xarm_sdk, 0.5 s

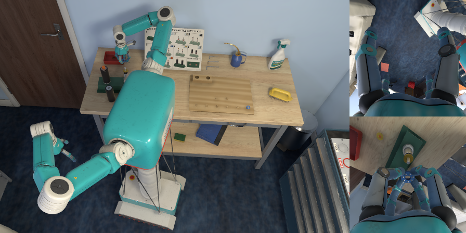R 291 -463 256, 0 0 -100, -2 100 0, 20, tips 0 -17 122, 17 0 123, 0 17 123, -17 0 123. L 286 310 393, 0 1 -100, 2 -100 -1, 126, tips 0 73 123, 73 0 123, 0 -73 123, -73 0 123. Base. Camera -330 733 1552, 12 -55 -83, -97 -26 3
right.set_servo_cartesian([291.2, -463.1, 256.1, 179.7, 0.1, -179.0])
right.set_gripper_position(134)
right.move_thumb(0.0, -16.5, 122.4)
right.move_index(16.6, 0.0, 122.6)
right.move_middle(0.0, 16.7, 122.6)
right.move_ring(-16.7, 0.0, 122.8)
left.set_servo_cartesian([285.9, 309.5, 392.5, -179.6, -0.3, 1.1])
left.set_gripper_position(850)
left.move_thumb(0.0, 72.7, 123.1)
left.move_index(72.8, 0.0, 123.1)
left.move_middle(0.0, -72.8, 123.1)
left.move_ring(-72.8, 0.0, 123.1)
base.move(0.0, 0.0, 0.0)

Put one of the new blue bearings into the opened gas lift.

right.set_servo_cartesian([290.3, -464.3, 232.9, 179.7, 0.0, -179.5])
right.set_gripper_position(34)
right.move_thumb(0.0, -6.4, 117.6)
right.move_index(2.7, -2.0, 116.3)
right.move_middle(-1.0, 0.7, 114.6)
right.move_ring(-1.8, -2.0, 115.8)
left.set_servo_cartesian([290.2, 308.6, 391.2, -179.6, -0.2, 0.5])
base.move(-1.0, -0.2, 0.2)
